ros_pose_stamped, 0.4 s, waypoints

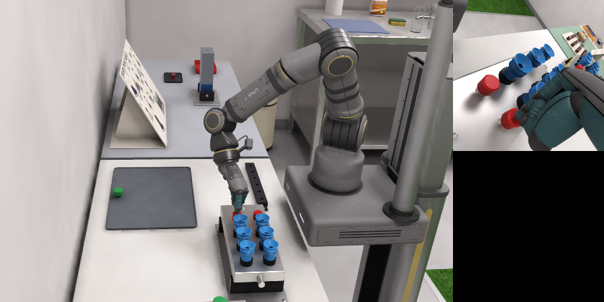R 349 138 115, 0 1 -100, -24 97 1, 0, tips 17 37 67, 15 38 104, 5 37 63. Base. Camera 546 1198 812, -14 -88 -45, -99 13 5
pose: {position: {x: 0.3490, y: 0.1378, z: 0.1152}, orientation: {x: 0.119, y: -0.993, z: -0.004, w: 0.001}}
gripper: {position: 0.0000}
thumb: {thumb_x: 0.0172, thumb_y: 0.0367, thumb_z: 0.0675}
index: {index_x: 0.0148, index_y: 0.0383, index_z: 0.1038}
middle: {middle_x: 0.0053, middle_y: 0.0366, middle_z: 0.0627}
base: {forward: 0.0000, left: 0.0000, turn_left: 0.000}

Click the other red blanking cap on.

pose: {position: {x: 0.3496, y: 0.1346, z: 0.1489}, orientation: {x: 0.122, y: -0.993, z: 0.000, w: 0.002}}
thumb: {thumb_x: 0.0172, thumb_y: 0.0371, thumb_z: 0.0674}
index: {index_x: 0.0141, index_y: 0.0403, index_z: 0.1050}
middle: {middle_x: 0.0053, middle_y: 0.0366, middle_z: 0.0626}
base: {forward: -0.0001, left: 0.0000, turn_left: 0.000}
